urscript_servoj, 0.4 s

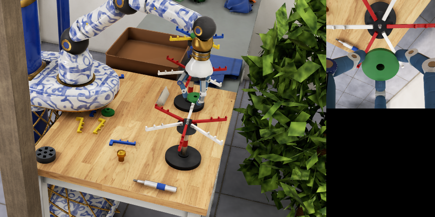R joints 14 41 -13 55 9 84 -27, 598 -197 310, 0 0 -100, 100 5 0, 51, tips 0 -34 148, 29 17 148, -29 16 148. Torso joints 588. Base. Camera 794 -1543 1132, -19 82 -55, 96 27 7
servoj([0.2364, 0.7236, -0.2345, 0.9607, 0.1538, 1.4733, -0.4788])
rq_move(163)
set_thumb([0.000, -0.034, 0.148])
set_index([0.029, 0.017, 0.148])
set_middle([-0.029, 0.016, 0.148])
set_torso([0.588])
set_base([0.000, 0.000, 0.0000])

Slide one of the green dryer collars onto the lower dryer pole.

servoj([0.2207, 0.7215, -0.2236, 1.1061, 0.1538, 1.3353, -0.4917])
rq_move(189)
set_thumb([0.000, -0.030, 0.147])
set_index([0.025, 0.014, 0.146])
set_middle([-0.024, 0.014, 0.146])
